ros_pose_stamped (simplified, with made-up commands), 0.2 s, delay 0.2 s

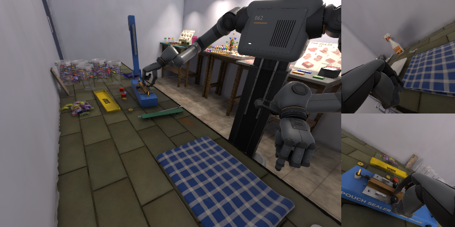R 472 -483 76, 16 -6 -99, 80 -58 16, 14, tips 17 25 124, 25 67 125, 6 44 75, -13 40 67. L 599 253 72, 30 15 -94, -85 -40 -34, 0, tips 24 -44 81, 24 -47 124, 6 -44 75, -13 -41 67. Base. Camera 1031 228 395, -64 -59 -50, -69 72 4
right_pose: {position: {x: 0.4723, y: -0.4829, z: 0.0761}, orientation: {x: 0.886, y: 0.455, z: 0.057, w: 0.064}}
right_gripper: {position: 0.0139}
right_thumb: {thumb_x: 0.0166, thumb_y: 0.0252, thumb_z: 0.1239}
right_index: {index_x: 0.0254, index_y: 0.0674, index_z: 0.1247}
right_middle: {middle_x: 0.0056, middle_y: 0.0438, middle_z: 0.0751}
right_ring: {ring_x: -0.0131, ring_y: 0.0402, ring_z: 0.0669}
left_pose: {position: {x: 0.5993, y: 0.2527, z: 0.0716}, orientation: {x: -0.831, y: 0.529, z: -0.089, w: 0.148}}
left_gripper: {position: 0.0000}
left_thumb: {thumb_x: 0.0237, thumb_y: -0.0436, thumb_z: 0.0808}
left_index: {index_x: 0.0235, index_y: -0.0474, index_z: 0.1239}
left_middle: {middle_x: 0.0056, middle_y: -0.0441, middle_z: 0.0748}
left_ring: {ring_x: -0.0131, ring_y: -0.0407, ring_z: 0.0667}
base: {forward: 0.0000, left: 0.0000, turn_left: 0.000}

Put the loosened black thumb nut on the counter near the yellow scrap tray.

right_pose: {position: {x: 0.4741, y: -0.4826, z: 0.0800}, orientation: {x: 0.787, y: 0.607, z: 0.016, w: 0.113}}
right_gripper: {position: 0.0166}
right_thumb: {thumb_x: 0.0166, thumb_y: 0.0232, thumb_z: 0.1239}
right_index: {index_x: 0.0254, index_y: 0.0693, index_z: 0.1247}
right_middle: {middle_x: 0.0056, middle_y: 0.0435, middle_z: 0.0751}
right_ring: {ring_x: -0.0131, ring_y: 0.0402, ring_z: 0.0673}
left_pose: {position: {x: 0.5994, y: 0.2529, z: 0.0714}, orientation: {x: -0.831, y: 0.529, z: -0.090, w: 0.148}}
left_thumb: {thumb_x: 0.0237, thumb_y: -0.0440, thumb_z: 0.0809}
left_index: {index_x: 0.0233, index_y: -0.0468, index_z: 0.1239}
left_middle: {middle_x: 0.0056, middle_y: -0.0439, middle_z: 0.0754}
left_ring: {ring_x: -0.0135, ring_y: -0.0407, ring_z: 0.0666}
base: {forward: -0.0001, left: 0.0000, turn_left: 0.000}
